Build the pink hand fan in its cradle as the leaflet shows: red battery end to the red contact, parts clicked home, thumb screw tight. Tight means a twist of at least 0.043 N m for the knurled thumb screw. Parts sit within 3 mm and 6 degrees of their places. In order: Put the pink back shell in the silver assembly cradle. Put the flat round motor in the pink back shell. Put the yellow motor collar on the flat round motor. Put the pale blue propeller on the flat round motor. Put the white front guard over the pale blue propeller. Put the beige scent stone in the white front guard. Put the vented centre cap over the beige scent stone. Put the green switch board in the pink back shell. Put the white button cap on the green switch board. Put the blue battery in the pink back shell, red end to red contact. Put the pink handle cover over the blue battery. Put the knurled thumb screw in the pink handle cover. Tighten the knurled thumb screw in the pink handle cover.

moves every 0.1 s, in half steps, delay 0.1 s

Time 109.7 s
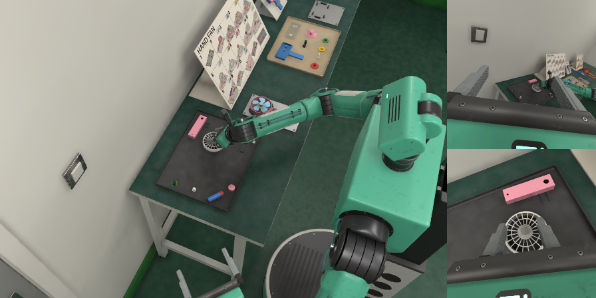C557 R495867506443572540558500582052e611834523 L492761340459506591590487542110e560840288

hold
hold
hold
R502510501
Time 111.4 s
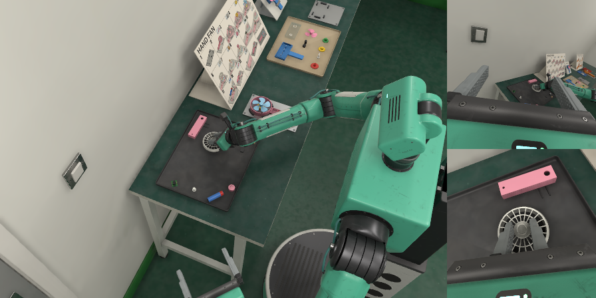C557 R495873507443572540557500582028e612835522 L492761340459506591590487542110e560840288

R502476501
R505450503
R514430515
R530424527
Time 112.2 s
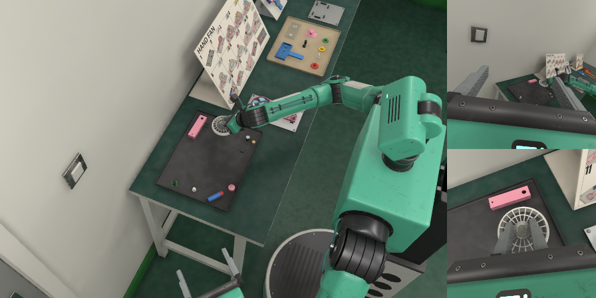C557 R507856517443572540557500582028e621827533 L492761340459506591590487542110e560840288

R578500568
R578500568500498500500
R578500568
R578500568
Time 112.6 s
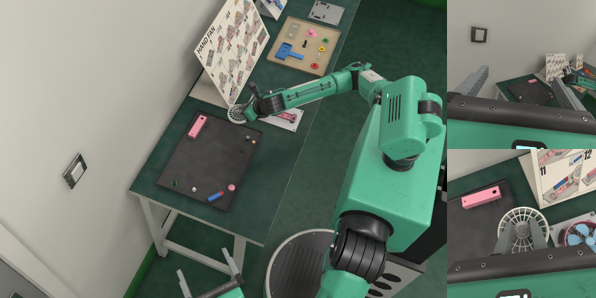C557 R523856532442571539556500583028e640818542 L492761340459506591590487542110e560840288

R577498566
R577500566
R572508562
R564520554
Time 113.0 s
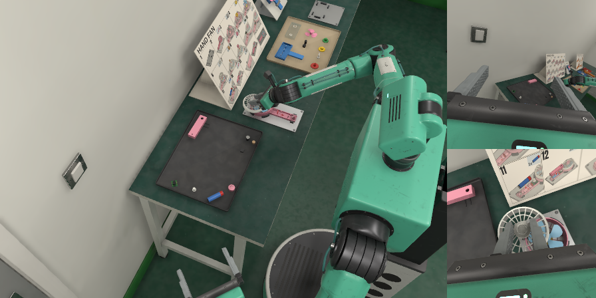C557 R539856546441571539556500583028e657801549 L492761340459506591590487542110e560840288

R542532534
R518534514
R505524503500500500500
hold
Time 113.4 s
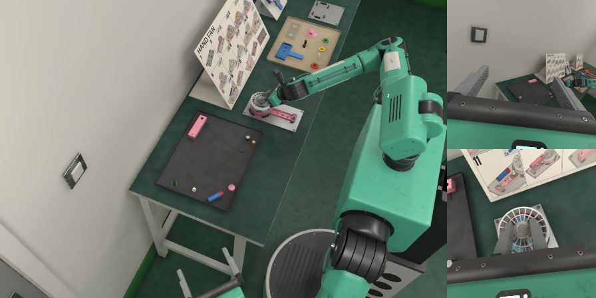C557 R546862553441571539556500583028e664793550 L492761340459506591590487542110e560839288

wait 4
R501498498
hold
hold
hold
R501500498500498500500
R501504498
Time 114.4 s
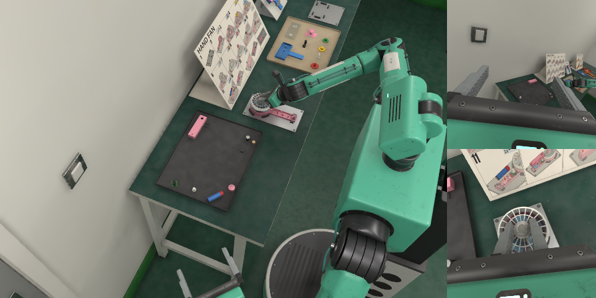C557 R546863552441571539556500583028e664794550 L492761340459507591590487542110e560839288

R502510499498498501500
R502514499
R502512499
R502510499
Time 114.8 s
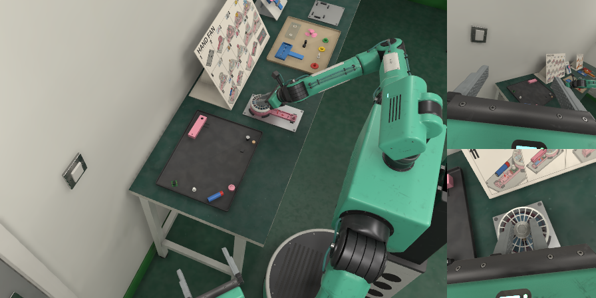C557 R546866552441571537555501584028e664795550 L492761340459507591590487542110e560839288

hold
hold
hold
R500508500
R500512500
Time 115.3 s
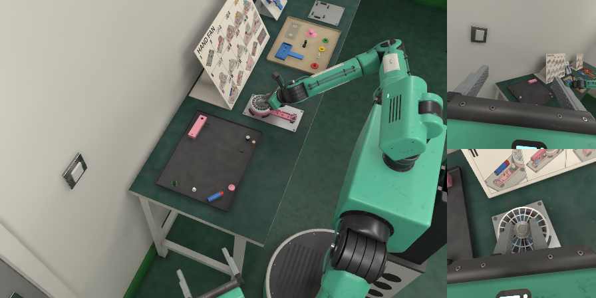C557 R546866552441571538555501584028e664796549 L492761340459506591590487542110e560839288

R500518500
R500522500
R501524502
R501522502
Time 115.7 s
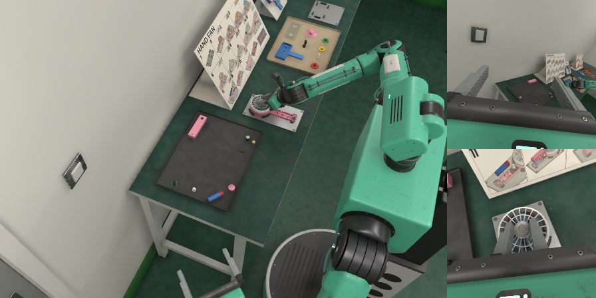C557 R546867552440570538555501584028e664796549 L493761339459506591590487542110e560839288

R500510500
R502500499
R502494499
R502492499
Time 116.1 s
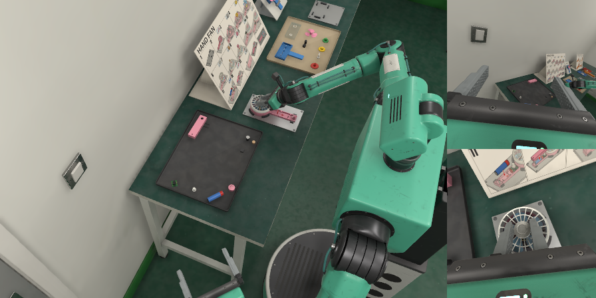C557 R546867552441571538555501584028e664796549 L492762340459507591590487542110e560840288

hold
hold
hold
hold
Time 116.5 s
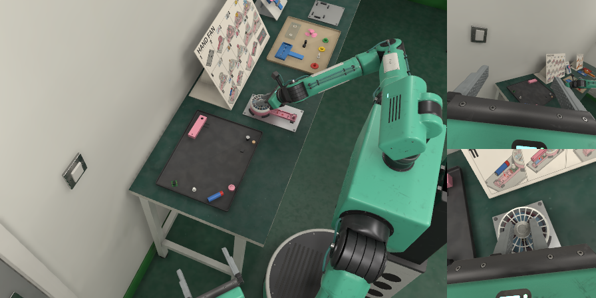C557 R546866552441571537555501584028e664795550 L492761340459506591590487542110e560839288

R502500499
R502504499500500500512
hold
hold
hold
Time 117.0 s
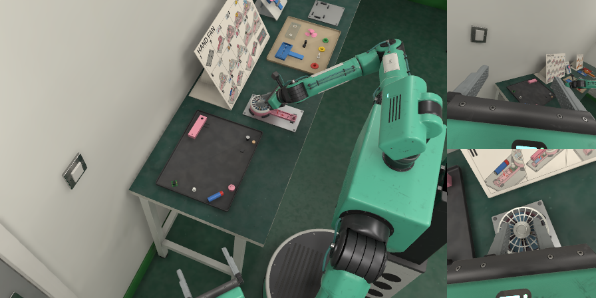C557 R546867552441571537555501584040e664795549 L492761340459507591590487542110e560839288

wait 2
R501472496
R498450486
R492450453499496498500e494502500
R482466418499492498497
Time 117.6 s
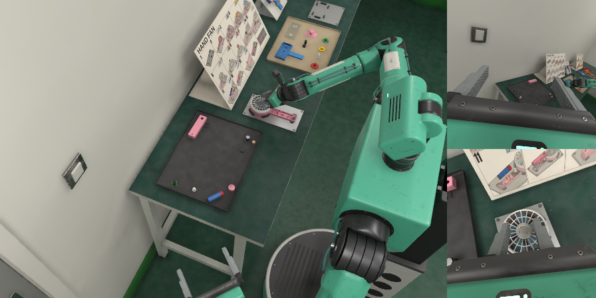C557 R546862551441571537555501584040e664793550 L492761340459507591590487542110e560839288

R479484396499490496500
R475492391499490496500
R477498388499490496500
R477500390498492499500
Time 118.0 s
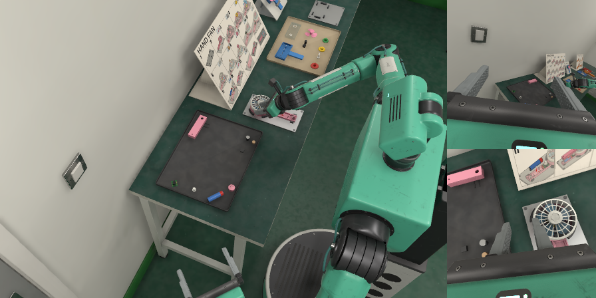C557 R542857531441573533549500587037e659802548 L492761340459507591590487542110e560839288

R479514398498492499500
R483528413499492496500
R490540445499494498500
R495542474
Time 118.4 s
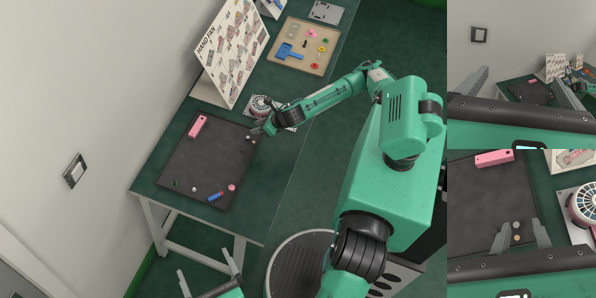C557 R537861510441575529544500590037e650817542 L492761340459507591590487542110e560839288

R502528493
hold
R502500501
hold
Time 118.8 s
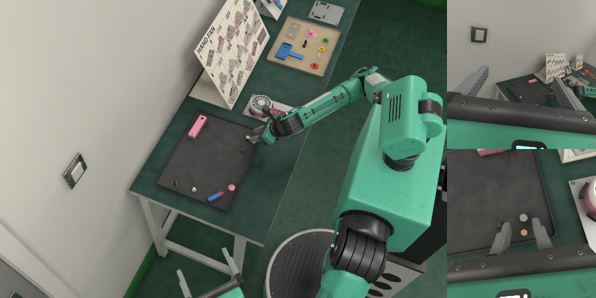C557 R536867507440575528543500590037e649821539 L492761340459507591590487542110e560839288

hold
hold
R501518498
R501536498
R501542498
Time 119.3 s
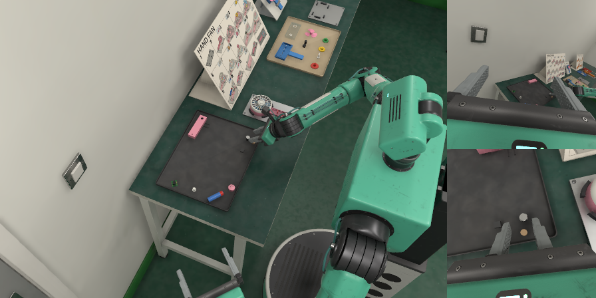C557 R536870506440575528543500591037e649821539 L492761340459506591590487542110e560839288

R502534499
R502522499
R502510499
hold
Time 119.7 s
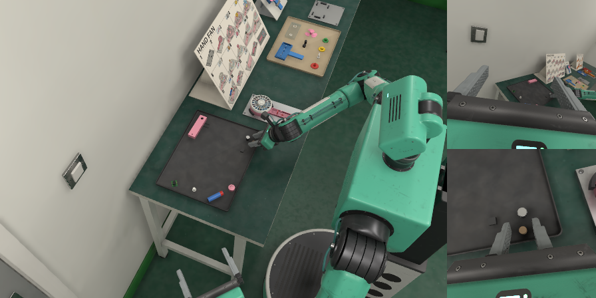C557 R536876507440575528543500590037e649823537 L492761340459507591590487542110e560839288

R502500499
R502498499500500500475
hold
hold
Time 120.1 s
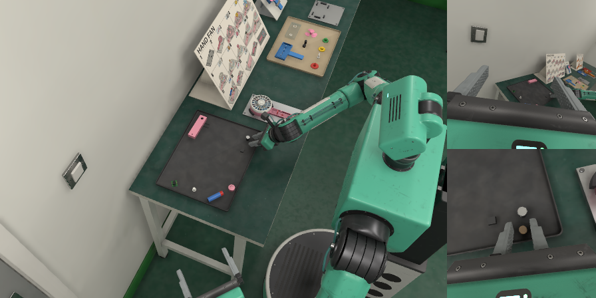C557 R536876506440575528543500590018e649824537 L492761340459506591590487542110e560839288

hold
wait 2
R502478501
R503452503e499488511
R503426510e497476519
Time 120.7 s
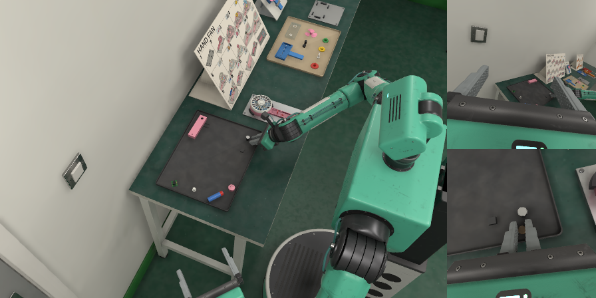C557 R536875507440575528543500590014e649823537 L492761340459506591590487542110e560839288

R506418521499502498500e499464527
R511428551500506500500e513448534
R518454578500508500500e530438536
R523478593500508500500e539434531
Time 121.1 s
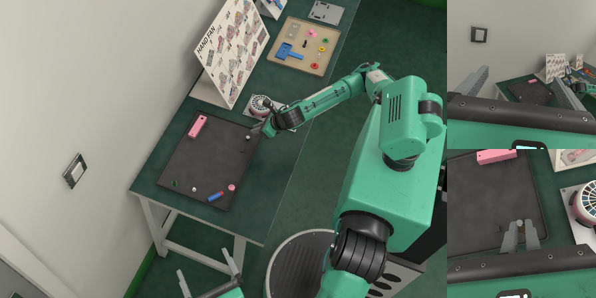C557 R537859512441575529544500590014e650815542 L492761340459506591590487542110e560839288

R525492601500508500500
R525498601501508502500
R523500602501510502500
R522502598500510500500
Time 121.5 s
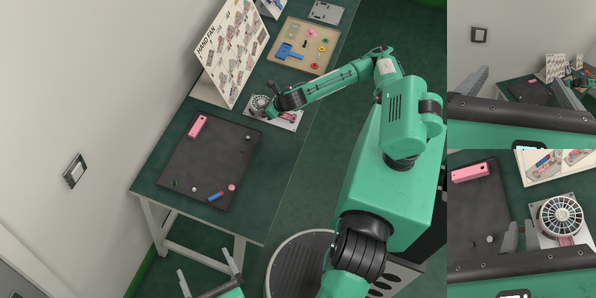C557 R542856533442575532549501587014e659801549 L492761340459506591590487542110e560839288

R521506589500508500500
R516518562502506499500
R510528530
R504522509
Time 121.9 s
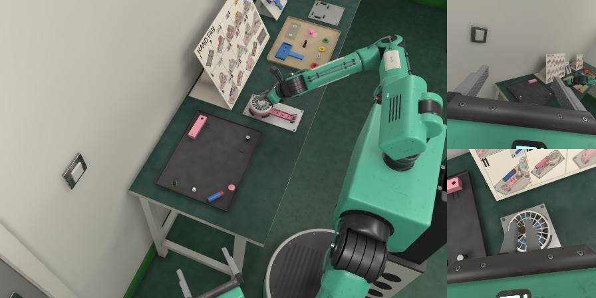C557 R545858551444575536555501584014e663792551 L492761340459507591590487542110e560839288

hold
hold
hold
R501500498
R501504498
